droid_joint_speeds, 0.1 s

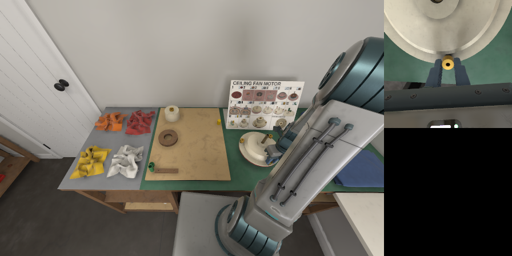R joints 26 20 -7 134 5 27 -52, 355 -191 85, -1 0 -100, 24 -97 0, 21. Torso joints 530. Base. Camera 0 158 717, 64 7 -77, 10 -99 0

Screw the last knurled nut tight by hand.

[-0.07, 0.02, -0.06, -0.03, 0.01, 0.04, 0.17, 1.00, 0.000, 0.000, 0.000, 0.00]
